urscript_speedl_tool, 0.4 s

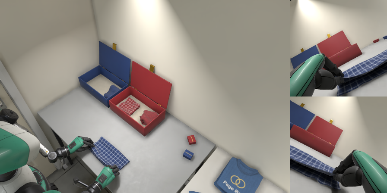R -189 1173 567, 33 70 63, 52 -70 50, 0, tips 14 41 125, 22 48 125, 4 48 126, -12 47 122, -28 49 109. L -329 1170 705, 64 69 34, -50 70 -50, 0, tips 14 -42 125, 21 -52 126, 4 -50 125, -13 -47 122, -27 -49 110. Base. Camera 1205, -1 73 69, 100 1 0

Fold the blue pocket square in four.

speedl(in_tool([-0.001, -0.012, 0.004, -0.02, 0.00, 0.00]), a=5) # right
rq_move(255) # right
set_thumb([0.000, 0.000, 0.000]) # right
set_index([0.000, 0.000, 0.000]) # right
set_middle([0.000, 0.000, 0.000]) # right
set_ring([0.000, 0.000, 0.000]) # right
set_little([0.000, 0.000, 0.000]) # right
speedl(in_tool([0.001, 0.019, -0.001, 0.04, 0.00, 0.01]), a=5) # left
rq_move(255) # left
set_thumb([0.000, 0.000, 0.000]) # left
set_index([0.000, 0.000, 0.000]) # left
set_middle([0.000, 0.000, 0.000]) # left
set_ring([0.000, 0.000, 0.000]) # left
set_little([0.000, 0.000, 0.000]) # left
set_base([0.000, 0.000, 0.000])
